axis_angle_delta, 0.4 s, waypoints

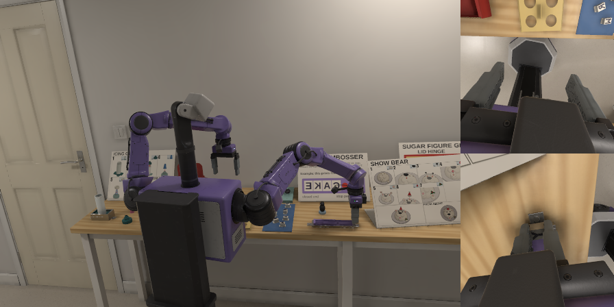R 551 -523 35, 0 0 -100, -99 -17 0, 21. L 385 7 296, 0 0 -100, 0 -100 0, 94. Base. Camera -1015 -634 837, 88 38 -29, 37 -92 -9

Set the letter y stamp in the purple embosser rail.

right position: -1.6 9.7 -0.2; rotation: 0.26 0.91 0.33 0.1; gripper: 0.0
left position: 0.0 0.1 0.0
base: 0.0 0.0 0.0
